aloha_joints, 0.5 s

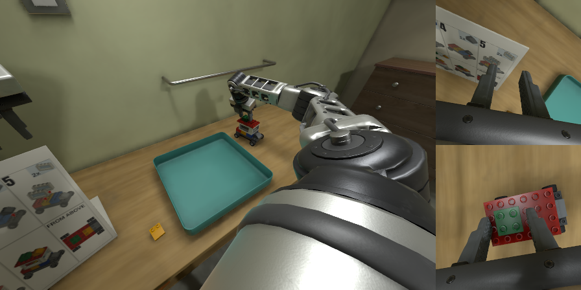R joints 56 73 -56 67 -126 85 86, 417 -662 867, -2 -45 -89, -100 6 0, 46. L joints 104 11 -79 80 -102 101 75, 522 12 1079, 39 6 -92, 14 -99 0, 30. Torso joints 361. Base. Head -50 40. Camera 95 -65 1244, 49 -58 -64, -76 -64 0
[1.808, 0.184, -1.371, 1.394, -1.788, 1.759, 1.302, 0.27, 0.980, 1.280, -0.971, 1.165, -2.193, 1.486, 1.495, 0.42, 0.361, 0.000, 0.000, 0.000, -0.870, 0.701]

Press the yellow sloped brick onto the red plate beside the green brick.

[1.807, 0.184, -1.372, 1.395, -1.789, 1.758, 1.302, 0.27, 1.042, 1.294, -0.948, 1.202, -2.203, 1.576, 1.473, 0.42, 0.361, 0.000, 0.000, 0.000, -0.870, 0.700]
